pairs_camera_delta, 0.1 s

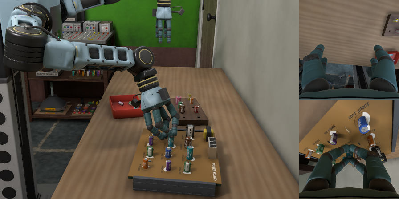R 50 96 927, 36 93 -1, 66 -25 71, 0, tips 19 -6 130, 19 7 130, -19 7 130, -19 -6 130. L 59 -278 1472, -2 94 35, 8 35 -93, 112, tips 19 66 131, 19 -66 131, -19 -66 131, -19 66 131. Base. Camera 480, 2 -94 -35

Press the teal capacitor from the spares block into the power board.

R: position x=-1 y=+11 z=+4 rotation rx=+0.6 ry=-0.4 rz=+0.9 thumb thumb_x=+0 thumb_y=+2 thumb_z=-1 index index_x=+0 index_y=-3 index_z=-2 middle middle_x=+0 middle_y=-5 middle_z=-2 ring ring_x=+0 ring_y=+5 ring_z=-1 | L: position x=+1 y=+0 z=-1 rotation rx=+0.1 ry=+0.0 rz=+0.1 | base forward=+0 left=+0 turn_left=+0.0
